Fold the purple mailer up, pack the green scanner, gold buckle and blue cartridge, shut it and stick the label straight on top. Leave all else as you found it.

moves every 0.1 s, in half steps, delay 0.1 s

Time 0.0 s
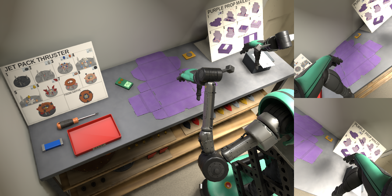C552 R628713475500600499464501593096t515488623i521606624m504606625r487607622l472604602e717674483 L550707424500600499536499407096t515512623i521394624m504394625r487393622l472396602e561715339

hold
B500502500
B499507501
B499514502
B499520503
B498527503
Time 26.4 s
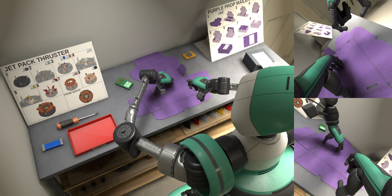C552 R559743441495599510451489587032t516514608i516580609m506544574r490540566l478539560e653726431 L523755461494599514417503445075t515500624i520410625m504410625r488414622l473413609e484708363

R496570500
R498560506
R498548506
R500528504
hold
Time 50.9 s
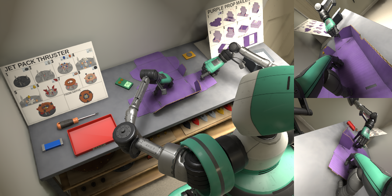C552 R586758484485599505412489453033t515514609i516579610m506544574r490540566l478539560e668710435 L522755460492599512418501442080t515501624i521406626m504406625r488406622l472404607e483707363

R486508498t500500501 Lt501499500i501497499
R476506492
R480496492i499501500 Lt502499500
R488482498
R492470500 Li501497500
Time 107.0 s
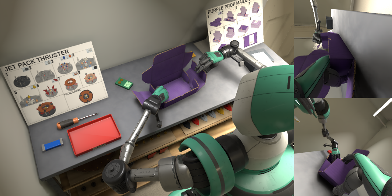C552 R573742477433567470447427456085t515497625i524597626m507597625r490540566l479539559e657718435 L513754449467567567412503453000t514461624i524448625m505448625r490457556l478458551e476717329

hold
hold
hold
Li499504498m500504498
R498502504i500499500
hold
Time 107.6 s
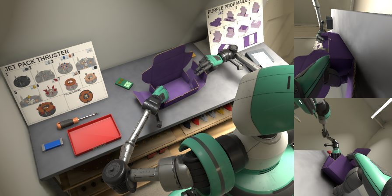C552 R573743477432567470448427456085t515497625i524597626m507597625r490540566l479539559e656718435 L513754449467567567412503453000t514461624i524448625m506448625r490457556l478458551e476717329

hold
R498502502
hold
R496500502498500502500 Lt503482493i498507497m500507496
R482490494490496514500r499500500 Lt504470486i497513494m499512493r500501501
R468478486482494528500e460528492 Lt506462479i496518491m499517489r500500501
R464468482478494534500e450538486
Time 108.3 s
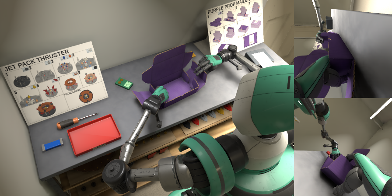C552 R570741476428560465454421458085t515497625i524596626m507597625r490540566l479539559e652720435 L513754449466567567412503452000t514460624i523448624m503449625r490457556l478458551e476718329

R466466482478494534500e454534484 Lm502515491r500499499
R462468478486496522500e466528484 Li497519490m500517490
R460476476t499500500i500498500m500498500e482522486
R472488486502500498500t500507501i500497500m500496500r500500499e498510492
R486500494506502492500t500509501r500500498l500500498
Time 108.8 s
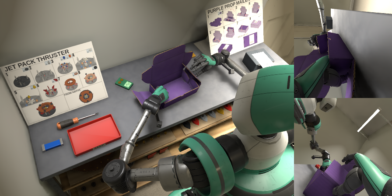C552 R561732470420541457472410467085t515495624i524595626m507596625r490540566l479539559e645727431 L513754449466567567412503452000t514460624i523447624m506449625r490457556l478458551e476717329

R492506500506502490500t500510501i500498500m500497500r500501497
R494506500506502490500t500508501i500497501m500497500l500500498
R494506500506502490500t500507500i500497500
R496508500506502490500t500507500m500498500
R496506500506502488500t500506500i500498500m500498500
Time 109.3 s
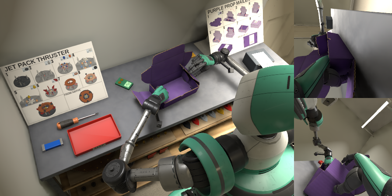C552 R559733470423551461463415463073t515503625i524590626m507591625r490541563l478539557e647726432 L513754449466567567412503452000t514460624i523448624m506449625r490457556l478458551e476718329

R494508500508502486500t500507500i500497500m500497500
R494506500510502486500i500496500m500497500
R494506500510502486500t500506500i500496500m500497500
R494506500510504484500t500507500i500496500m500497500
R496506500510504482500t500507500i500496500m500497500
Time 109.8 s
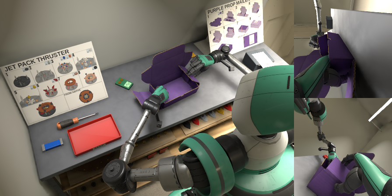C552 R559735470430564467451424457065t516507625i524588626m506587625r490541563l478539557e651724433 L513754449466567567412503452000t514460624i523448624m506449625r490457556l478458551e476718329

R496506500512504480500t500507500i500496500m500497500
R494508500514504476500t500507500i499495500m500496500
R492508500518506472500t500508500i499494500m500495499
R492510500522506466500t501509500i499493500m500494499r500500499e516468514
R490516500526508456500t501510499i500492500m500493499l501500499e512460518
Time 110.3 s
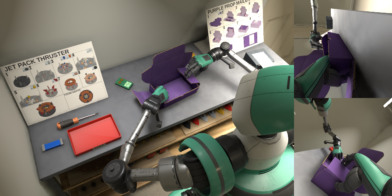C552 R558738470446582481434444450060t515510625i524586626m507585625r490541563l478539557e654719435 L513754449466567567412503452000t514460624i523448624m506449625r490457556l478458551e476718330

R488522498530508450500t500510499i500493500e502460520
R490526498530508452500t500511499i500491500m500495500r500500499 L498512502494500498500
R492526500526508458500t500511499i499490499m499494499l500501499 L498512502490500494500
R500532506516506470500t501511499i499488499m499492500 L496510502488500494500
R510540512508504482500t501511498i499487498m499490499 L498512504488500494500
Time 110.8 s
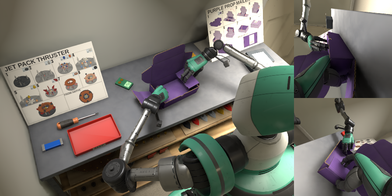C552 R557742469482598506417488446049t515518624i524583626m507581624r490541562l479540556e653711440 L512754449468570564412504452000t514460624i523448624m506448625r490457556l478458551e476717331

R508528512t501513498i499488499m500491500r500500499
R508518510502500496500t500508499i499491499m500493500 Li496517491m498517489
Rt500505499i499491499m500494500
Rt500501500i499493500m500496501r500500501
R506516508l501500501
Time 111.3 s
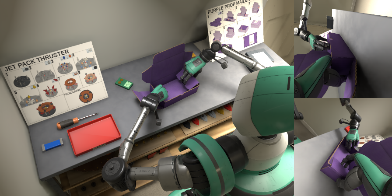C552 R557745470486599509416493446044t515521624i524582626m506579624r490541561l478540555e653711439 L512754449469572562412504452000t514460624i523448624m507448625r490457556l478458551e476717332

R506504508t500499500i499494500m500497501r500500502
R508492506t500496500i500496499m500499501r500500502l500499503
R514490496496512498500t500494500i500497499m500500501r500499503l500499503
R518494486492526502500r500500502
R518500480492534506500r500500502
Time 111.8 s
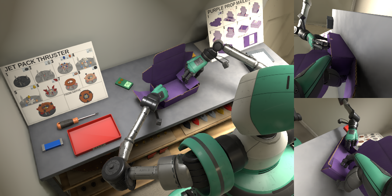C552 R560743469487599508411492455049t515516624i524579625m506579625r490540565l479539559e658711439 L513754449469572562412504452000t514460624i523448624m507448625r490457556l478458551e476717332

R518500478492534506500l500500501 L498512502t507463478
R518500476492534504500e554494482
R516500478492534504500e552490482
R514500478494534506500
R512500478494532504500
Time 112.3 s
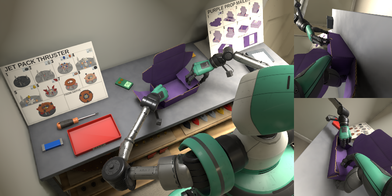C552 R565742462484599506402485487050t515515624i524579625m506580625r490540566l478539560e672710433 L513754449469572562412504452000t514459623i523447624m507448625r490457556l478458551e476716332

R508500482494532504500
R502502488494534504500
R496504490494534504500
R494504492496534504500m500497499
R494502492496534502500
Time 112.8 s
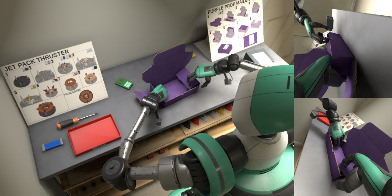C552 R565742458483598507404482519050t515515624i524579625m506581625r490540566l478539560e678709430 L513754449469572562412504452000t514459623i523447624m507448625r490457556l478458551e476716332

R494502492496536502500
R494502492496536502500m500497500
R492502494496534502500
R492502494498534502500 Lt508463479m498519489
R492502496498532502500m500497500
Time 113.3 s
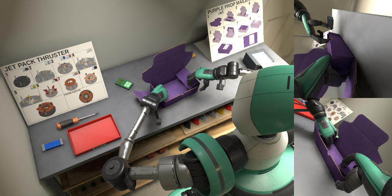C552 R564742456483598510415480549050t515515624i524579625m507580625r490540566l478539560e676713430 L513754449469572562412504452000t514459623i523447624m506448625r490457556l478458551e476716332

R488502508498520502500
R484502522500508500500 Lm499518489
R484502528m499499500
R486502526m499501500
R490502516
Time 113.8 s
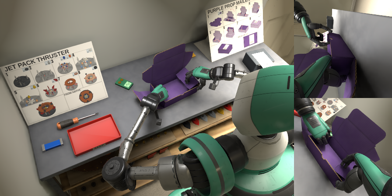C552 R560742460484598512420480557049t515513624i524579625m506577625r490540566l478539560e671715431 L513754449469572562412504452000t514459623i523447624m506448625r490457556l478458551e476716332

Re498494504
Rm500502501
Rm500502501
Rt499502500m500502501
R500504504m500502501
R500504510498498500500t500503501
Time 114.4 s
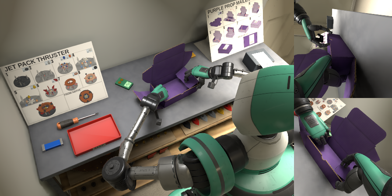C552 R560742461484598512420480557051t515513624i524579625m506579625r490540566l478539560e671714432 L513754449469572562412504452000t514459623i523447624m506448625r490457556l478458551e476716332

R500506518498496500500m500502500
R498512516498498498500
R498516508498500496500
R498520502496500494500
R500524502494500492500
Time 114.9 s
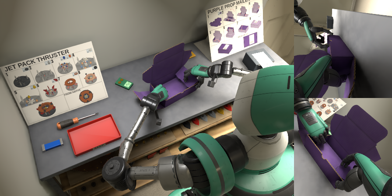C552 R560744463485598511419481556050t515514625i524579625m506580625r490540566l478539560e670714432 L513754449469572562412504452000t514459623i523447624m506448625r490457556l478458551e476716332

R500522502t499502499
Rm499498502
hold
Rm499497502
hold
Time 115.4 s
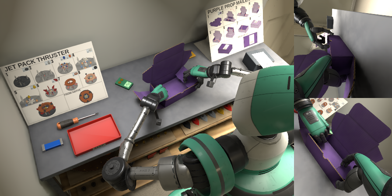C552 R559745463486599510419483555051t515514624i524579625m507581625r490540566l478539560e669715432 L512754449469572562412504452000t514459623i523447624m506448625r490457556l478458551e476716332

Rt500499500i500503501m499499502
R504514504496498496500t500498500
R504510504496494496500t500497500i500503500m498501502
R508510506496490496500t500496500i500503500m498503501
R510510506496488496500i500502500m498502501
R512512508496482494500t500495500i500504500m499506501
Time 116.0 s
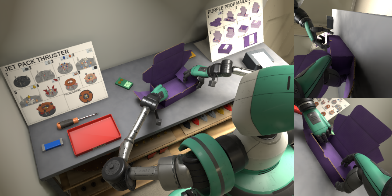C552 R560744463486599508414484549059t515510624i524584626m506584626r490540566l478539560e671713432 L513754449469572562412504452000t514459623i523447624m506448625r490457556l478458551e476716332

R514512510496476492500t500497500i500502500m499503501
R512510514496470492500t500497500i500503500m499505501
R510510516496464492500t501500500i500500499m498501500
R508508518496462492500
R504506518496462492500t500503500i500498500m499498500
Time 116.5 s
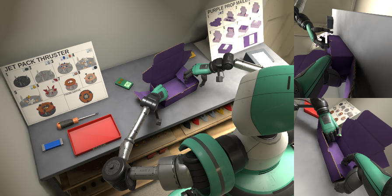C552 R563745465489599503403488521066t515507624i524586625m506590625r490540566l478539560e671710433 L513754449469572562412504452000t514459623i523447624m506448625r490457556l478458551e476716332

R500506518498462492500i500497500m500495500
R498506518498462492500t500507500i500495500m500496500r500500499l501500499
R496504516498462492500t500507500m500497500r500500498l501500498
R496504514500462494500t500505500r500500498
R494504514500462494500r500500498l500500498
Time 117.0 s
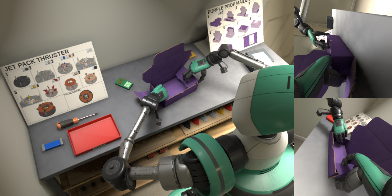C552 R563744469493600499401493486054t515515624i524581625m507588625r490540564l479539558e662710437 L513754449469572562412504452000t514459623i523447624m506448625r490457556l478458551e476716332

R492502512500462492500
R492502510502460492500
R492502510502460494500
R492502510500462496500t500505499i500495500m500494500
R492502508500464498500
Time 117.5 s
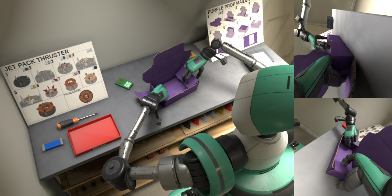C552 R561744471498600498413497451051t515517624i524581625m506585625r490540563l479539557e649709441 L513754449469572562412504452000t514459623i523447624m506448625r490457556l478458551e476716332

R492502502500478500500t500505500i499494500
R494502500502492500500t500504500i499494500m500496500
R498504500502498498500t500504500i500494500m500497500
R498506502502500496500i500494500m500497500
R498510502t500503500i500494500m500497500
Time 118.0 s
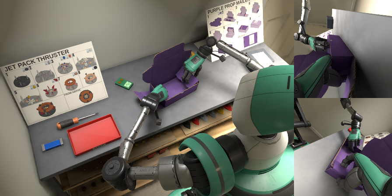C552 R560744471499600499419498442039t515524624i524576625m506578625r490540563l479539557e645708441 L513754449469572562412504452000t514459623i523447624m506448625r490457556l478458551e476716332

R500514502
hold
hold
R492510504506500500500
R484508506510500504500
R488510506
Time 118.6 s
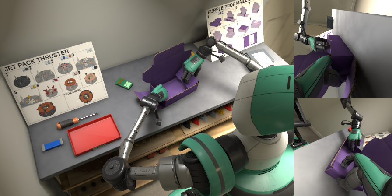C552 R558745471498600501419499442038t516523624i524575626m506576625r490540563l479539557e645708441 L513754449469572562412504452000t514459623i523447624m506448625r490457556l478458551e476716332

R496514506t499504499
R498514506502502500500
Rt499504499 Lt509463479m498519488
hold
hold
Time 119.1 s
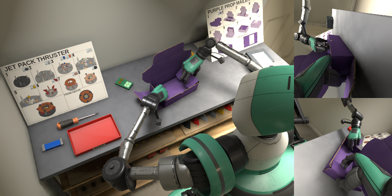C552 R558745471496600503418498442039t516521624i524575626m506576625r490540563l479539557e645709441 L513754449469572562412504452000t514459624i523447624m506448625r490457556l478458551e476716332

R496512504504500498500 L498516502
R494512502504500500500t499501500i499497500m500499500r500500501l500500501 L498520502
R492512502t499499500i499499500r500500502l500500502
R492514502m500498500r500500503l500500503
R494516502t499506499i500497499l501500501
R498516504t500509499i500495499m500497499r500500499l501500499e506498500
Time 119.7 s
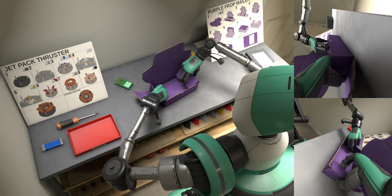C552 R557746471495600504418499442042t516517624i523575625m506575625r490540566l478539559e645709441 L513754449469572562412504452000t514459624i523447624m506448625r490457556l478458551e476717332

R500520506
R502522506m500498500r500500498l500500498 L498520502
R502522506
hold
hold
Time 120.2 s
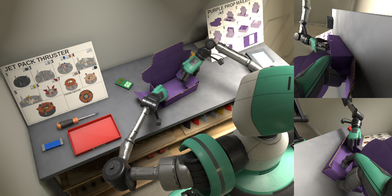C552 R557746471494600504419498442042t516518624i524575625m506575625r490540564l479539557e645709441 L513754449469572562412504452000t514459624i523447624m506448625r490457556l478458551e476717332

R502508506
R502496504r500501499
R502492504
R502488504502500498500 Lt507462478m498518489
R500490504
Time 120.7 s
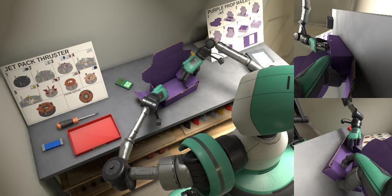C552 R557745472495600505418499442039t516520624i524574625m506575625r490541563l479539557e646708441 L513754449469572562412504452000t514459624i523447624m506448625r490457556l478458551e476717331

R500492504t500508499i500495500m500497500
R498498502t500508499i500495500
Rt500509498i499494499m500496499l500501499
Rt500511498i499493499m500495499r500500499
Rt500513498i499492499
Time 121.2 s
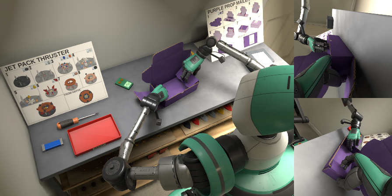C552 R558744472495600505418499442032t516523624i523570625m506570625r490541562l478540556e646708442 L513754449469572562412504452000t513459623i523447624m506448625r490457556l478458551e476717331

Rt500514497
Rt500517496i499492498m500495499r500500499
R498504502t501518496i499491498m500495499l501500499
R496508502t501519495m500494499r500500499
R496512504t501521494m500494498l500500499
R496514504
R498516504t501523493i499491498r500501499l500500499
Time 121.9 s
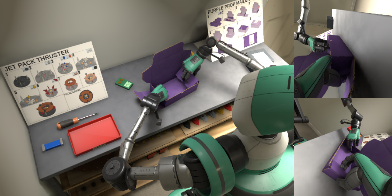C552 R558744472495600505418498442031t516523625i523569625m507569624r490541561l478540555e646708441 L513754449469572562412504452000t513459623i523447624m506448625r490457556l478458551e476717332

R498518504
hold
Rt501520495m499494498
Rt501518496i500492499m499495499
R498516504t500515497i500494499m500496499
R498510504t500512498i500495499m500498500r500499501l500500501
R500506504t499505499i500499500m500501501r500498503l501499502
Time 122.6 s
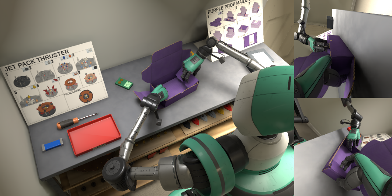C552 R558744472495600505418498442031t516523625i523569625m506568624r490542560l479540554e646708441 L513754449469572562412504452000t513459623i523447624m506448625r490457556l478458551e476717332

R500502504t499500500i500502500m500503501r500498504l501498503
R500502502i500502500l501499503
R496504500i500502500m500503501r500500502l500500502
R492506498t499501499r500500502
Rl500500501
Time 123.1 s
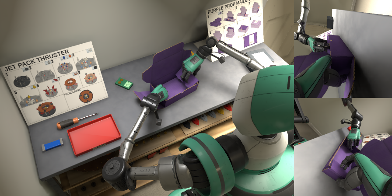C552 R557744472496600505418499442037t515520625i523571625m506572625r491540565l479539558e646708441 L513754449469572562412504452000t513459623i523447624m506448625r490457556l478458551e476717331

Rm500499500r499501501l500500501
R496502502t500504499m500499500
Rt500505500i500499500m500498500
Rt501511498i500496499m500496498r500500498l500501499
R496504500t501521496i499491498m500491497r500500497l501500498
R494504500t502531491i499487497m500488496l501500497
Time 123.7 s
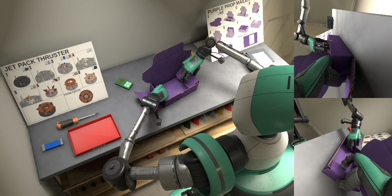C552 R557744472496600505418500442034t515520624i523569625m506569624r490540564l479539558e645708441 L513754449469572562412504452000t513459623i523447624m506448625r490457556l478458551e476717331

R492506500t503534489i499486496m500488496r500500497l501500497
R492508498t503534489r500500497
Rt502530490i499490497m499493498r500500497l500500498
Rt501527492i499494499m499497500r500500497l500500498
R492510498t501522494i499496499m500500501l500501498
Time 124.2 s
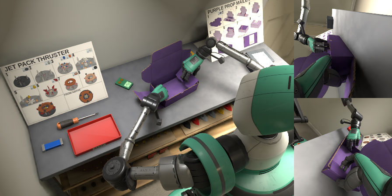C552 R557744472495600505418499443029t515521624i523565624m506564623r490540560l479539554e645708441 L513754449469572562412504452000t513459623i523447624m506448625r490457556l478458551e476717332

Rt500518496i500498500m500502502r500501497l500501498
R492510500t500513497i500499500r500501498
R498508502t500505499i500500501m500501500r500500501l500499500 L496518500
R504508506t500501500i500501500m500499499l500499501 L496516500
R506508508t500501500 L498510500t509462478
R506510508t500504500i500502501m500503502r500500507l501500507 L498506502
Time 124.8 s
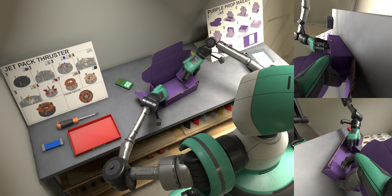C552 R557744472495600505418499442032t515519625i523567624m506566623r490540559l478539553e646708441 L512754449469572562412504452000t513459623i523447624m506448625r490457556l478458551e476717331

R506510508t500510499i500499501m500500502r500500506l501500506 L500504502
Rt500510498i500498500m500499501r500501503l500500503 L500502502
R504516504r500501499l500501499
R502520504r500500498l500501498
R502520504r500500498
